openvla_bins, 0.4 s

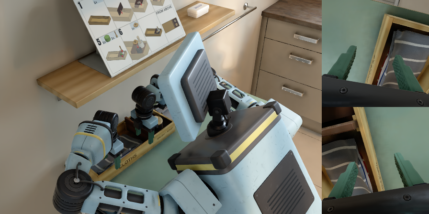R -68 123 1376, -2 77 64, 73 45 -52, 63. L -192 208 1274, -1 76 65, -74 -44 51, 63. Base. Camera 1052, -4 -79 -61

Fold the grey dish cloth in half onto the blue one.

162 138 104 124 132 124 217 156 141 99 123 131 124 217 128 128 128
